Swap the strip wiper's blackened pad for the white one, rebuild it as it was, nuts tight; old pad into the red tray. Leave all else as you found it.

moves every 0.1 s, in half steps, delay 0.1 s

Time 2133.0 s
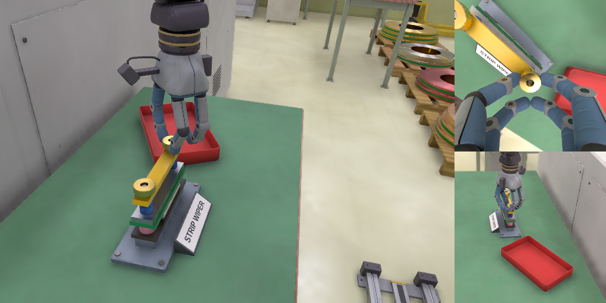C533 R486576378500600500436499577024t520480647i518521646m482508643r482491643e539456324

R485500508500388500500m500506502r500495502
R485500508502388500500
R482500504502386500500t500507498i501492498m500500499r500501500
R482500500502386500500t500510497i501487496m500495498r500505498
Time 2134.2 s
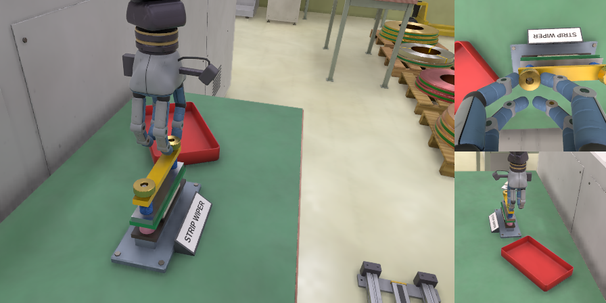C533 R479576376500600500490500400025t519479647i518520647m482511644r482489644e535458324

R502500484500398502500t499509497i501491497m500499500r500501500
R505500487500418500500t500512496i501486495m500493497r500507497
R505500491500446500500t500514495i501483494m500490496r500511496
R504500496500474500500i501483494
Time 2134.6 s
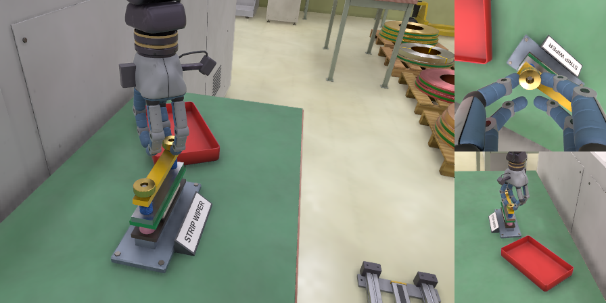C533 R479576373500600500555500417024t519480647i518520646m482509643r482491642e536457322

R502500498500492500500i501485495m500496499r500503499
Rt499511496i501487496m500500501r500499500
Rt499510497i502489497m500502501r500497501
R500500500500504500500t499505498i501494498m500501500r500499500
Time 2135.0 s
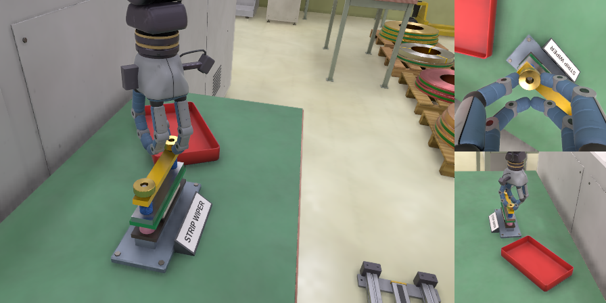C533 R480576373500600500558500419024t519480647i518520646m482507643r482492642e536457322

R500500500500510500500t501500500i500499500m500499499r500501500
R498500502500520500500t501500500i500501500m500500499
R496500504500534500500t501500500r500501500
R497500508500560500500t500500499i500501500m500501500r500499500
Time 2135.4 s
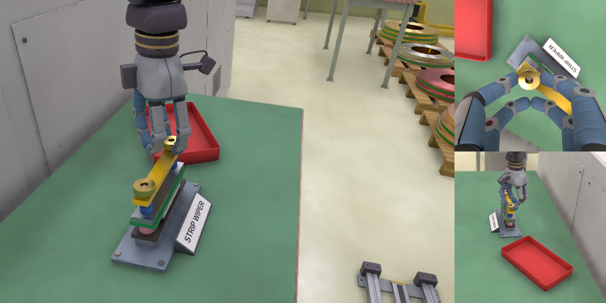C533 R479576374500600500547500412027t520478647i518521647m482508642r482493642e536457322

R497500512498588500500t499499500i500501500m500502501r500498500
R500500516498608500500t499496500i500505500m500506501r500494501
R500500518498614500500t499492500i500508500m500515503r500485503
R504500518500616498500t499493499i500506500m500516503r500484503
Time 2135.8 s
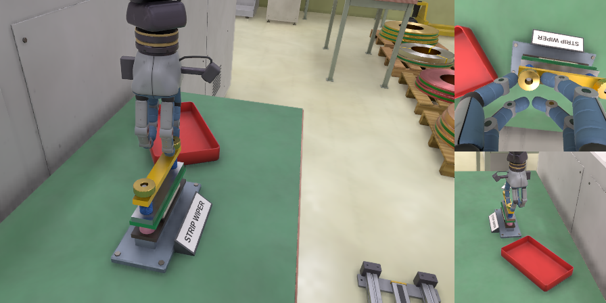C533 R479576377500600500480500402035t519474647i518525647m482513643r482487643e535458324

R508500517500616498500t500498500i500503500m500513503r500486503
R512500515500616500500t500501500m500508502
R514500513498616500500t500502500r500495501
R515500508498616500500
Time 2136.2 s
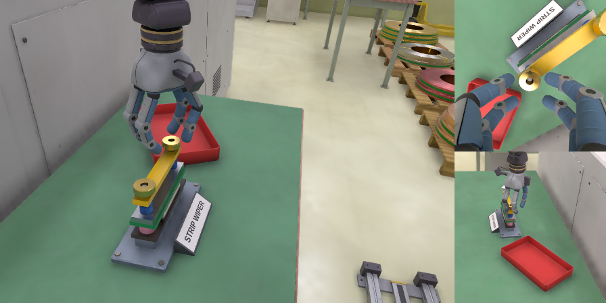C533 R481576380500600500415500448041t519471647i518528647m482527646r482474646e536458326

R517502504500616500500
R518500500500616500500m500501500
R518500498498616500500
R516500496498616500500
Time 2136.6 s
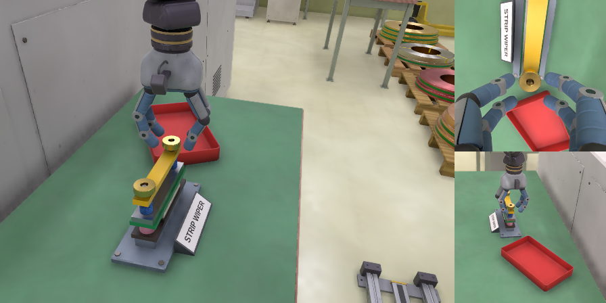C533 R485576380500600500403500526040t518472647i518528647m482528647r482472646e538457325

R515500492500616500500
R513500488500616500500
R510500485498616500500
R506502483498616498500
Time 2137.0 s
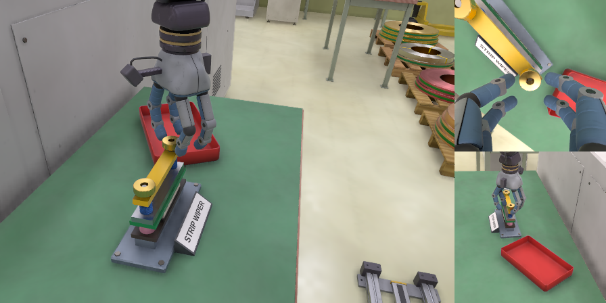C533 R487576378499600501444499583040t518472647i518528647m482528647r482472646e539456324

R504500483498616498500
R500500482500616500500
R498500482500616500500
R494500483500616500500
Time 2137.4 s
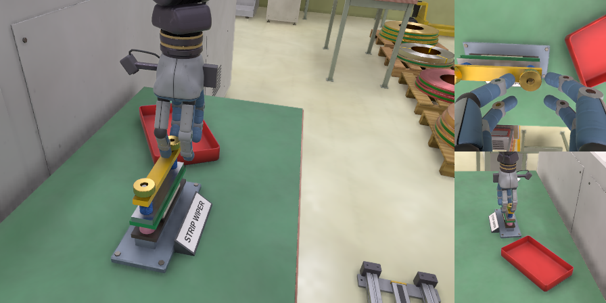C533 R487576374500600500531500595040t518472647i518528647m482528647r482472646e540455322

R490500487498616500500
R486500487498616500500
R485500490498616500500
R483500494500616500500
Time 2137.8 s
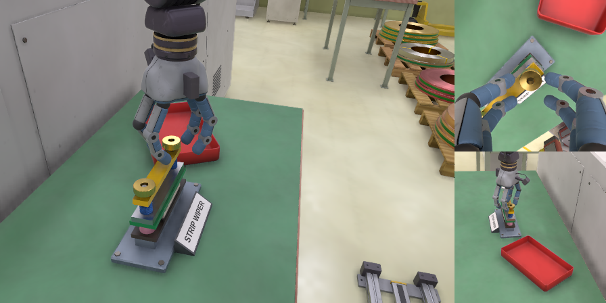C533 R485576372500600500590500543040t518472647i518528647m482528647r482472646e539455321

R484500498500616500500
R482502500498616500500
R482500502498616500500
R486500504498592498500
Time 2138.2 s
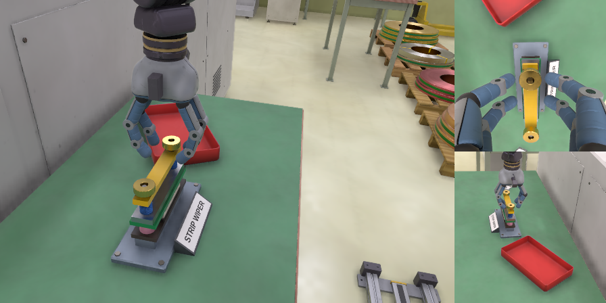C533 R482576372500600500593500464040t518472647i518528647m482528647r482472646e537456321

R494500503500548500500
R500500502500514500500
hold
hold
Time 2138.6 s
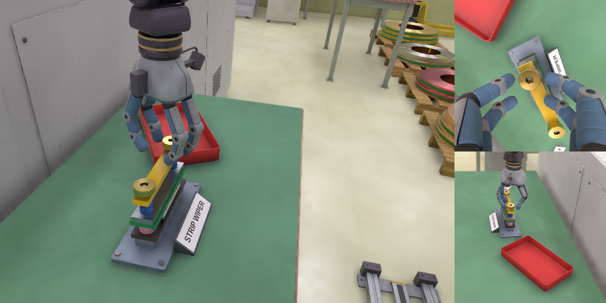C533 R481576372500600500583500445040t518472647i518528647m482528647r482472646e537456322

Rt500503500i500496500m500497500r500503500
Rt500507500i500494500m500495500r500506500
Rt500505500r500509500
Rt500505500i500494500m500495500r500504500
Rt500505500i500495500m500495500r500504500
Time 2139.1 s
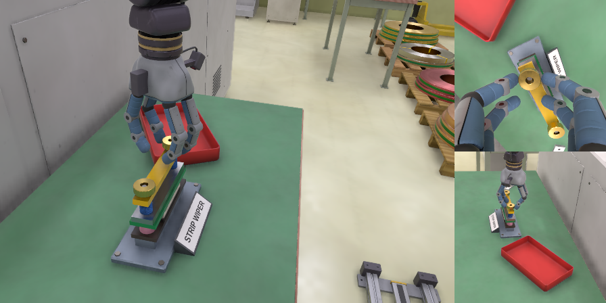C533 R481576372500600500583500445029t518477647i518522647m482523647r482479646e537456322

Ri500496500m500495500r500503500
Rt500503499i500494498m500496499r500505499
Rt500507497i500488496m500491497r500511497
Rt500511495i500482493m500486494r500515494
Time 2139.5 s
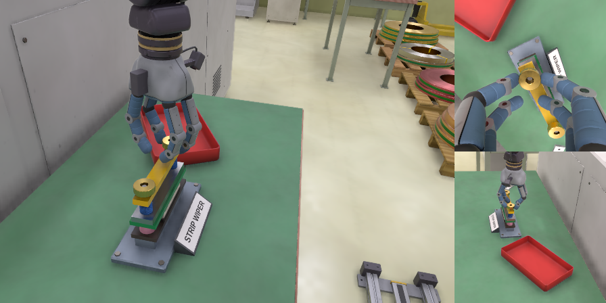C533 R481576372500600500583500445025t518479647i518520647m482517646r482484645e537456322

Ri500484493m500488495r500512495
R500500500500496500500t500513496i500482494m500491497r500509497
R502500498500486500500m500496499r500504499
R504500498500468500500
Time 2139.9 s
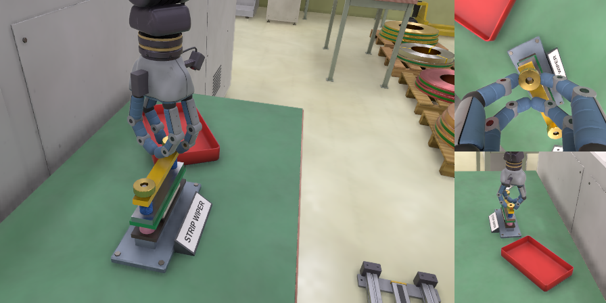C533 R481576372500600500584500446024t518480646i518520646m482507642r482494642e537456322

R508500497500450500500r500502499
R510500497502426500500t500510497i500485495m500499500r500501500
R514500498502402500500t499509497i500487496m500502501r500498501
R516500500500388500500t499507498i500489497m500503502r500497502
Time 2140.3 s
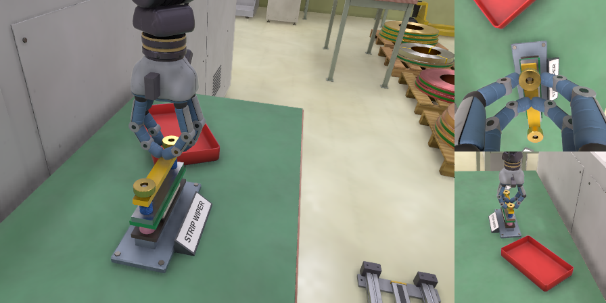C533 R483576371500600500600500494025t519480647i518520647m482508643r482494642e538455321

R517500506500382502500t499506498i500490497m500504502r500495502
R517500506500382502500t500505499i500492498m500505502r500495502
R515498510502380500500t500504498m500505501r500495501
R512500515502380500500t500503499i500493498m500504501r500496501
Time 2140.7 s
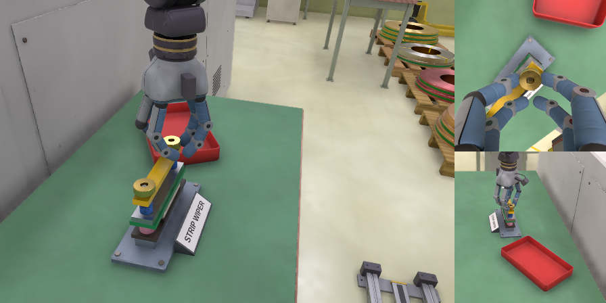C533 R487576372500600500572500569025t519480647i518521647m482513645r482489645e540455321

R508500515502380500500m500503501
R504500516500382500500t499506498i500489496m500498499r500502499
R502500518500382500500t499510497i500484494m500493497r500508497
R498500518500382500500t500511496i500481493m500491496r500509496
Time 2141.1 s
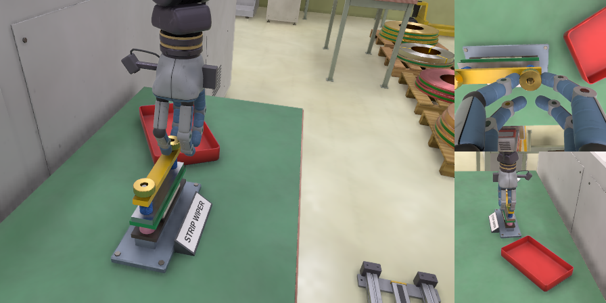C533 R487576376500600500498500600025t519480647i518521647m482513644r482489644e540455323

R496498517502382500500t500510497i501484495m500495498r500505498
R492500515502380502500i501485495
R489500513500380500500i501485495
R489500511500380500500t499508497i501487496m500501501r500499501
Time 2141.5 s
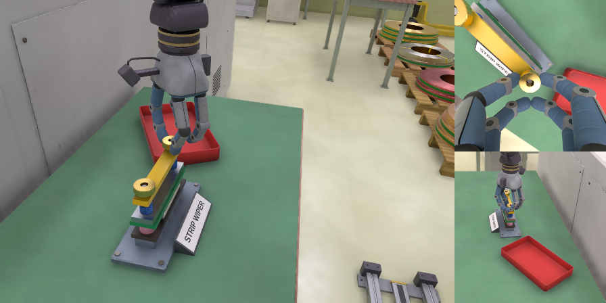C533 R486576379500600500425500566024t520480647i518520647m482508642r482493642e539457325

R483500506502380500500t499507497i501488496m500502501r500497501
R485498506502382502500t499506498i501490497m500503502r500496502
R482500502500382500500i501491497m500504501
R484498500502380500500t499507498i501490497m500501501r500499501
